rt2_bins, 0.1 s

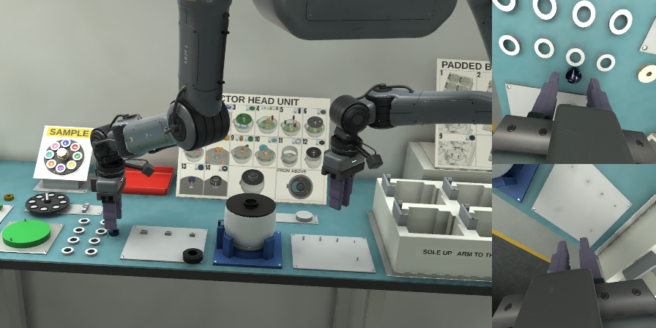R 145 -107 157, 0 0 -100, 48 -88 0, 19. L 383 376 42, 0 0 -100, 94 -33 0, 43. Base. Camera -968 487 780, 87 -29 -40, -30 -95 4

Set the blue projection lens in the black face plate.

0 128 128 128 128 128 128 204 128 128 121 128 128 128 139 128 128 128
